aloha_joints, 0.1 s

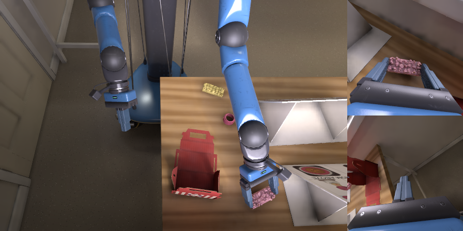R joints -16 -7 112 -5 -58 -138, 536 -101 69, 72 13 -69, -24 -87 -42, 0. L joints 6 30 59 -18 -47 -155, 753 335 48, 64 29 -71, 41 -91 -1, 85. Torso joints 680. Base. Camera 819 20 746, -44 6 -90, 1 100 6
[0.101, 0.529, 1.022, -0.316, -0.817, -2.700, 0.90, -0.279, -0.126, 1.948, -0.081, -1.008, -2.416, 0.00, 0.680, 0.000, 0.000, 0.000]

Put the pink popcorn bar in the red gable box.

[0.097, 0.467, 1.272, -0.258, -0.992, -2.791, 0.79, -0.279, -0.126, 1.948, -0.081, -1.008, -2.416, 0.00, 0.680, 0.000, 0.000, 0.000]
